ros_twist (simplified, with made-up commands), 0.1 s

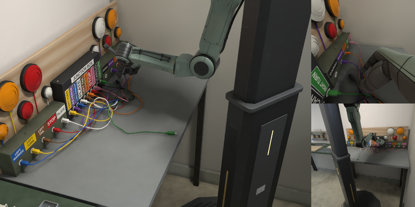R 590 170 78, 46 18 -87, 37 -93 0, 11, tips 19 35 148, 21 78 150, 8 52 90, -13 48 79. Base. Camera -790 863 880, 71 -45 -54, -54 -84 -1

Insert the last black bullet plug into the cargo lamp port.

twist: {linear: {x: -0.011, y: -0.001, z: -0.020}, angular: {x: 0.06, y: -0.21, z: -0.57}}
gripper: {position: 0.011}
thumb: {thumb_x: 0.000, thumb_y: 0.000, thumb_z: 0.000}
index: {index_x: 0.000, index_y: 0.000, index_z: 0.000}
middle: {middle_x: 0.000, middle_y: 0.000, middle_z: 0.000}
ring: {ring_x: 0.000, ring_y: 0.000, ring_z: 0.000}
cmd_vel: {linear: {x: 0.000, y: 0.000}, angular: {z: 0.00}}
